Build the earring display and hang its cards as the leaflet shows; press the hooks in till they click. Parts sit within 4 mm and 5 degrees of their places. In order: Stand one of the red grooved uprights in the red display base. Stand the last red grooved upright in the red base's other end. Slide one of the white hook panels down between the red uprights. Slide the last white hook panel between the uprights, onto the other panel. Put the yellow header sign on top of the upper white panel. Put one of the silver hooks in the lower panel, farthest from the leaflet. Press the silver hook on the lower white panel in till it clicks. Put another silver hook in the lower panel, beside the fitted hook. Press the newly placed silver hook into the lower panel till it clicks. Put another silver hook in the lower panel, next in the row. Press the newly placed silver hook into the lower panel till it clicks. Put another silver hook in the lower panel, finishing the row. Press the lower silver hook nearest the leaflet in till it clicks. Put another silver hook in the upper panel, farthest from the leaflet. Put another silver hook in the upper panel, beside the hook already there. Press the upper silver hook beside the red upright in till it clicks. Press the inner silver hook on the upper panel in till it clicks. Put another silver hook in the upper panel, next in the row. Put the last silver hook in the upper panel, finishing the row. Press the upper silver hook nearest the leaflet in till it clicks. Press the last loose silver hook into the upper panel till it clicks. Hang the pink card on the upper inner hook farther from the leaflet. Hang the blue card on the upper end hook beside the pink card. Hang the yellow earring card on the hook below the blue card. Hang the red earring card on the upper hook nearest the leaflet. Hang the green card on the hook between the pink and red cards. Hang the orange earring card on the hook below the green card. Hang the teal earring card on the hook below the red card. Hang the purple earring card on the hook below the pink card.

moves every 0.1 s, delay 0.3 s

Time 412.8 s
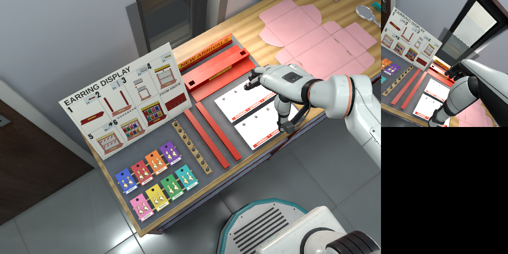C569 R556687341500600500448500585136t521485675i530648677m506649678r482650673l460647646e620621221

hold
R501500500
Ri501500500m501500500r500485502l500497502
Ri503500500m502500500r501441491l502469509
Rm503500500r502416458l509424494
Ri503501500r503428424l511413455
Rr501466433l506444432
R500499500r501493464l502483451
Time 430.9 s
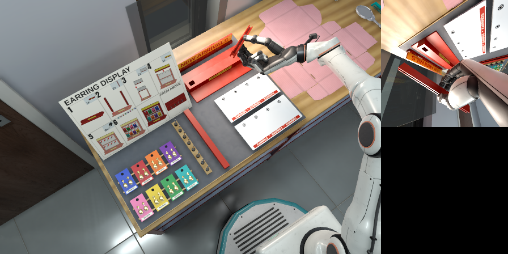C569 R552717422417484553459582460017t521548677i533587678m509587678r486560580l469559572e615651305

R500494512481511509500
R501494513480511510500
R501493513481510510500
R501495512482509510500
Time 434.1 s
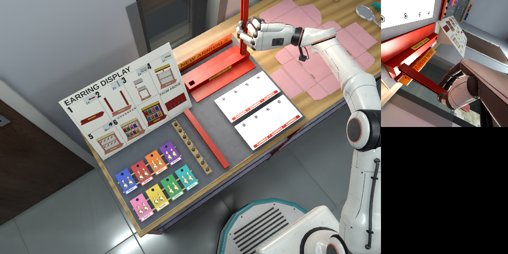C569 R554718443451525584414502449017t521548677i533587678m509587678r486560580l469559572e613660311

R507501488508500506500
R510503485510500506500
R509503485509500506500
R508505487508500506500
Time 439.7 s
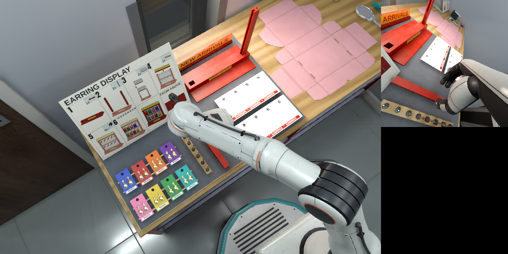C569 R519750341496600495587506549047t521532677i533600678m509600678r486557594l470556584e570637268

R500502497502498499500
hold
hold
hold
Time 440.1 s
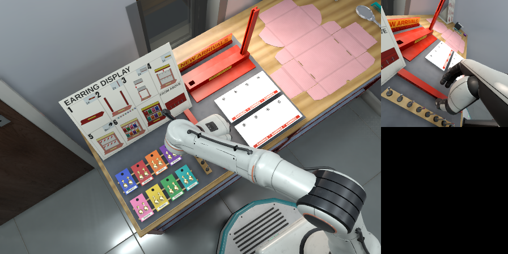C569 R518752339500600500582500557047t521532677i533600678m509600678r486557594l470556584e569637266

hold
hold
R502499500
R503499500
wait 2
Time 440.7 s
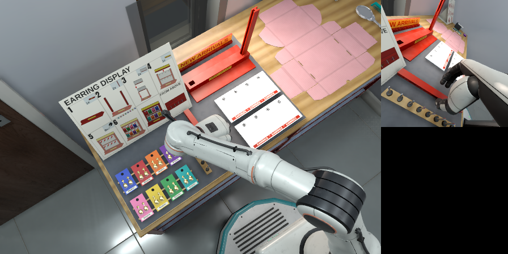C569 R518753339499600500582500557047t521532677i533600678m509600678r486557594l470556584e569637266

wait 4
R502505499t500506500i500494500m500495500
R503511498500500499500
R503518498t500506500i500494500m500495500
R502520498t500505500i500494500m500495500
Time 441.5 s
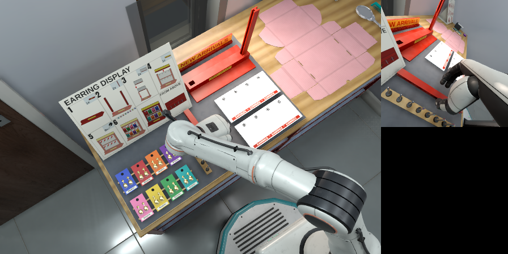C569 R518753339499600500582500557046t521532677i533600678m509600678r486557594l470556584e569637266

R502517499t500505500i500494500m500495500
R501508500t500505500i500494500m500495500
R502503499t500505500i500494500m500495500
Rt500505500i500494500m500495500
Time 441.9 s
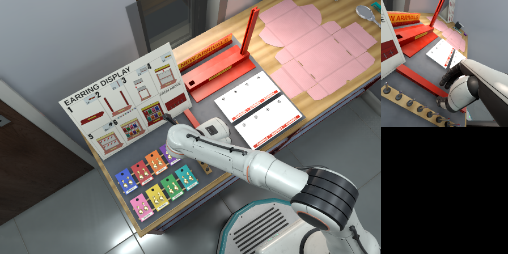C569 R519761338501600500582500557031t522540677i533592678m509593678r486557594l470556584e566640268

R501499500t499506500i500496500m500495500
Rt499501499i500499499m500495500
Rt500509498i499493498m500497499
Rt502524492i498486495m500491495r500501497l500500497
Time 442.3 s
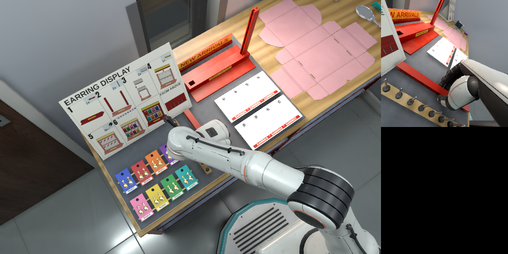C569 R519762338500600500582500557021t522544677i534586679m509587678r486557594l470556584e565640268

Rt504538485i497480493m499485492r500500496l501500496
Rt505542483i496479492m499483492r500500496l501501496
Ri496479492r500500496l501501496
R502496500t505540484m499483492r500500496l501501497
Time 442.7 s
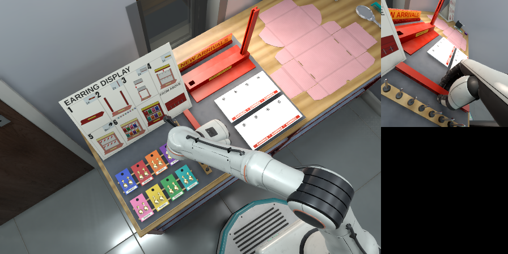C569 R519763338500600500582500557018t521546677i534585678m509585677r486557591l470556582e565640268

R502493500r500500496l501501497
R501487500r499501496l500501497
R501481500500501501500
R501475502498505503500r499501496l500501497
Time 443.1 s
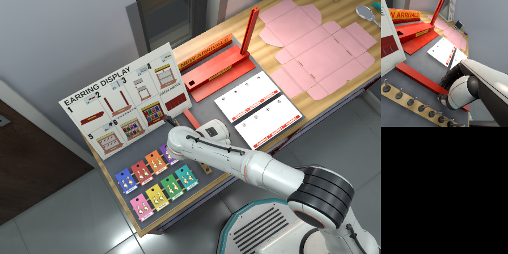C569 R519761338500600500582500557017t521546677i534585678m509585677r486557586l470557577e566640268

R501473505496509506500
R501476509494514509500r500501497l500501497
R501478512492518511500
R500481515491519513500r500502498l500501499
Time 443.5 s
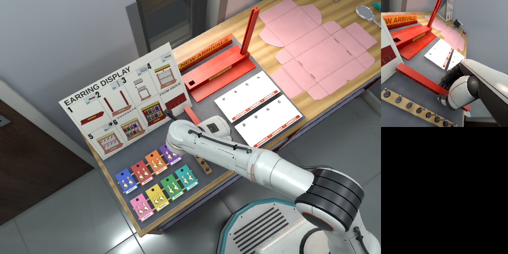C569 R518752339496600497586505551017t521546677i534585678m509585677r486558582l470558574e569637267

R500483517492519513500
R500484517492519513500
R499485517491519513500r499502499
R499486518491519513500
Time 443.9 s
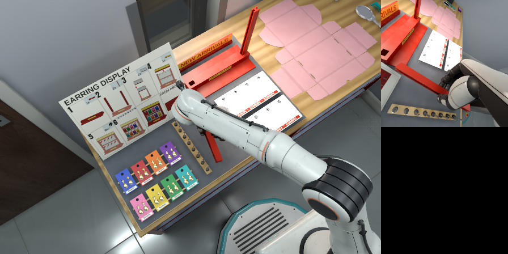C569 R517744345476596489594526523017t521546677i534585678m509585677r486560580l469559572e573638273

R499487519492519513500
R499487518492519513500
R499487518492520514500
R498488518492520514500
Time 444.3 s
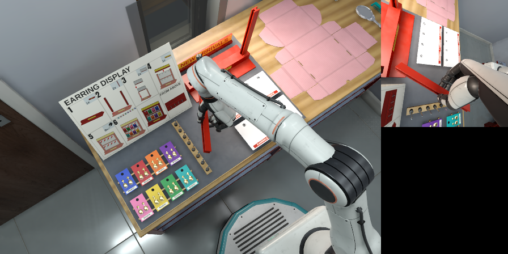C569 R514738353455588487589544491017t521546677i534585678m509585677r485561579l469560572e577640281

R498488518492519513500
R498489518492519513500
R498489517492520514500
R498490517492519514500
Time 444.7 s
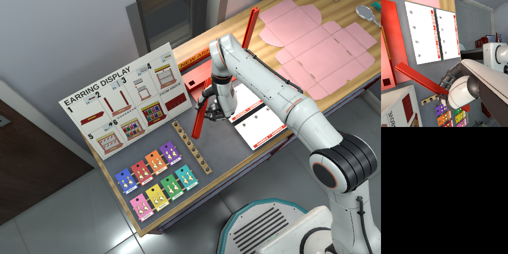C569 R512732361436576493572557460017t521546677i534585678m509585677r485561579l469560572e581643288

R497489517492519513500
R496490517492519513500
R496490516492520513500t506540484
R497491516492520513500
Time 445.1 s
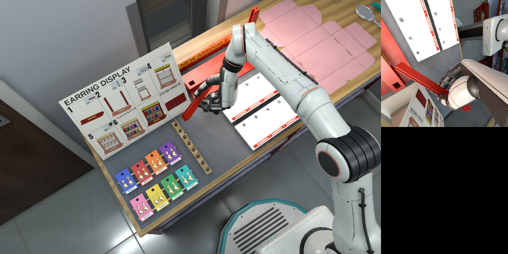C569 R509727370422562506544561434017t521546677i534585678m509585677r485561579l469560572e586645293

R496490516492520514500
R495490516492519514500
R495491516492519513500
R495491516492520513500
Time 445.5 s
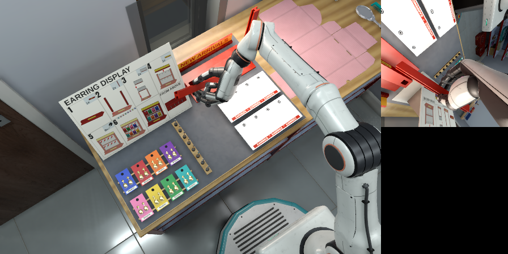C569 R507722378416548523510557418017t522546677i534585678m509585677r485561579l469560572e591645294

R495491516493520513500
R494491515493520513500
R493492515492519513500
R493492516492519513500
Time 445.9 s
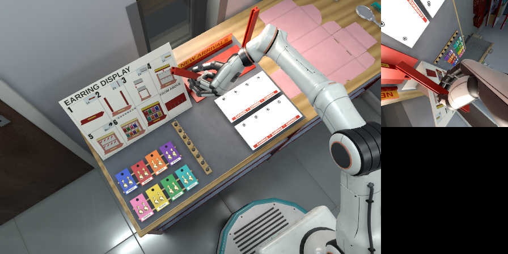C569 R504718387417536543475544414017t522546677i534585678m509585677r485561579l469560572e594643294

R493492516492520513500
R493493515493519512500
R493495514494517511500
R494497512494515510500
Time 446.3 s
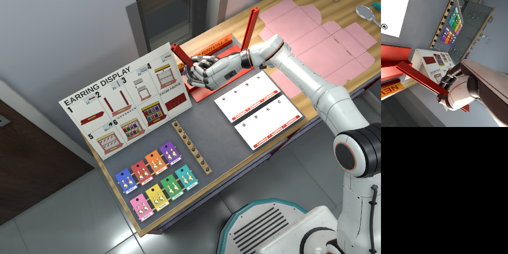C569 R501714397426528562444525421017t522546677i534585678m509585677r485561579l469560572e595642293

R494499509495513509500
R496501506496511507500
R497503504497509505500
R498503502498506503500
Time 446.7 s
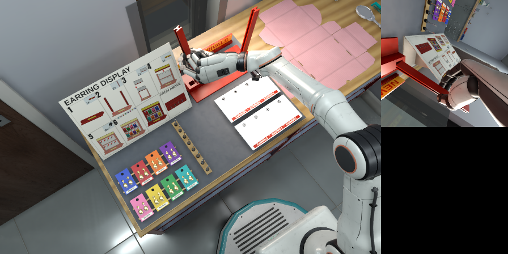C569 R498712404438525575424507435017t522546677i534585678m509585677r485561579l469560572e593641292

R498501500499503502500
hold
hold
hold
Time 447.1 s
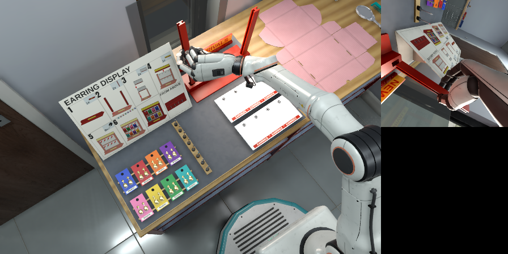C569 R498713406444524579418501442017t522546677i534585678m509585677r485561579l469560572e592641291

hold
R501499499
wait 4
R500503499501501500500
R500506499501502501500
R500507499501502501500
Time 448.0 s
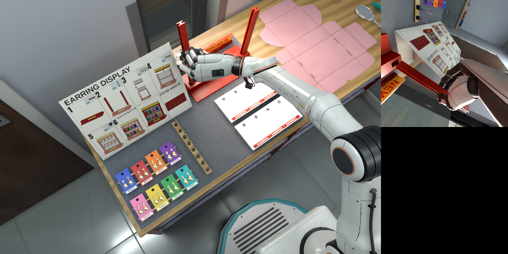C569 R498713406444524579418501442017t522546677i534585678m509585677r485561579l469560572e592641291

R501504499
R501503499
R501502499
R501501500
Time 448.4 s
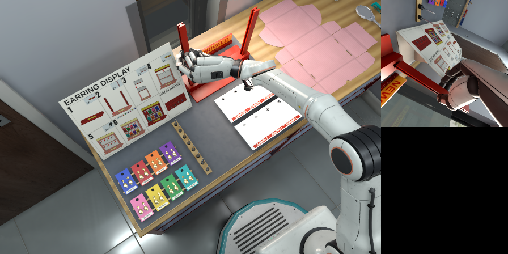C569 R497716406446523581417501444017t522546677i534585678m509585677r485561579l469560572e591642292

R500500501
R499499502
R499499501
R504500494504500503500
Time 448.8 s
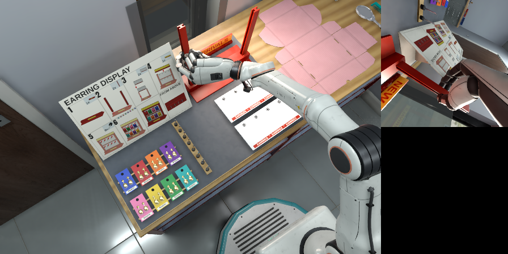C569 R497717406446523581417501444017t522546677i534585678m509585677r485561579l469560572e591642292

R509501487508500505500
R511502485510500506500
R510503486509500506500
R509506488508500506500
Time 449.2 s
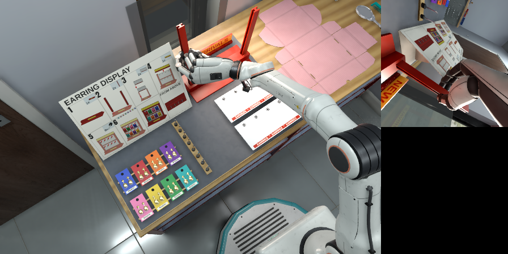C569 R498718405445518582417501444017t522546677i534585678m509585677r485561579l469560572e592642292

R507507490506500504500
R505509493504500503500
R503510495
R502511497501499501500
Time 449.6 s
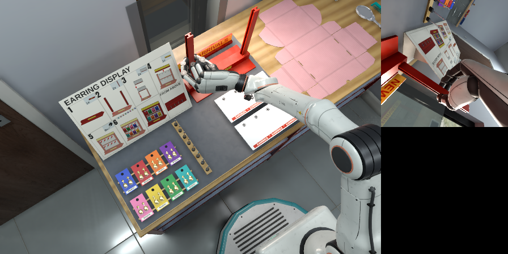C569 R502719400445503583417500445017t522546677i534585678m509585677r485561579l469560572e592643293

R501508499
R501504499
R500501499
hold
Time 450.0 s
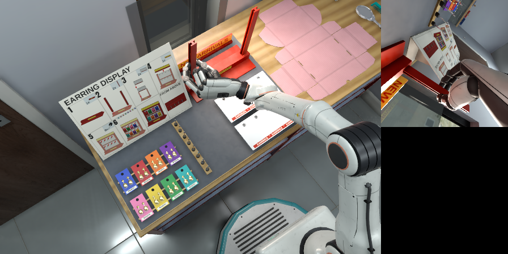C569 R503723398444498583417500444017t522546677i534585678m509585677r485561579l469560572e591645296

hold
R501499499
hold
Rt502521494i498489497m499491497
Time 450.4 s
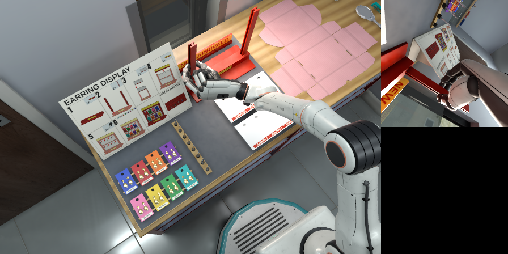C569 R503724398444499583417500444017t522546677i534585678m509585677r485561579l469560572e591646296

R502499498t500501500i500499500m500499500
R504499494t500499500i500501500m500501500
R508499489t500499500i500502500m500502500
R512499482t500499499i500502499m500502499
R517498476t500498499i500502499m500502499
R520498471t500493500i500508500m500508500r500498505l501497503
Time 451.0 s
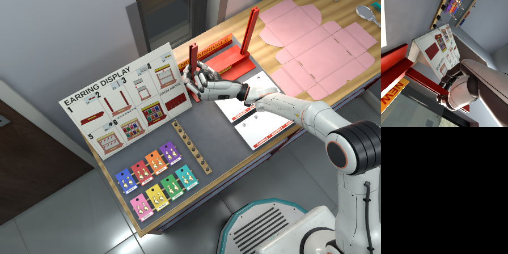C569 R504724396444499583417500444022t522544677i534587679m509587678r485561579l469560572e592644295

R522499468t500489500i500513500m500513501l500498504
R521499468m500510501r500497510l501497508
R520499471t499494500r500500506l500500505
R516499477t499498500r500500505l501499503
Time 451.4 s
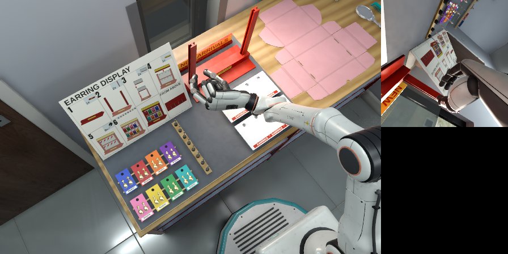C569 R513724384444499583417500444035t522538677i534594678m509595677r485559583l469557575e596638289

R510499485r500500503l501500502
R505499492r500500503l501500502
Rr500500503l501500502
Rr500499502l500500503
